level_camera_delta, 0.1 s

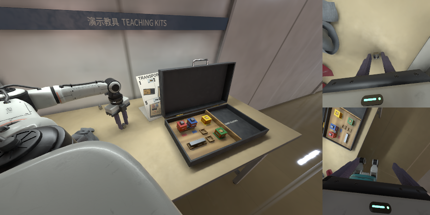R 341 61 63, 0 100 0, 66 0 -75, 128. L -232 470 476, 0 100 0, 47 0 88, 38. Base. Head 49 36. Camera 1296, 0 58 81, 100 0 0

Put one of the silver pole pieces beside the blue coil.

R500500500 L500500500500500500493
